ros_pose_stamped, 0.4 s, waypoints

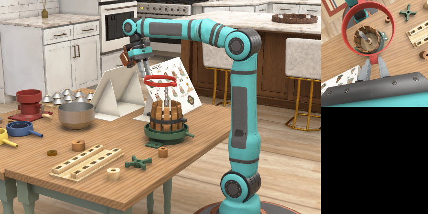R 544 -103 291, -31 14 -94, 40 92 0, 22. Camera -358 1987 798, 35 -89 -28, -93 -37 0
pose: {position: {x: 0.5437, y: -0.1032, z: 0.2912}, orientation: {x: -0.202, y: -0.964, z: -0.035, w: 0.171}}
gripper: {position: 0.0216}

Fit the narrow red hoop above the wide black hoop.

pose: {position: {x: 0.5259, y: -0.1048, z: 0.2096}, orientation: {x: -0.075, y: -0.981, z: -0.014, w: 0.179}}
gripper: {position: 0.0000}
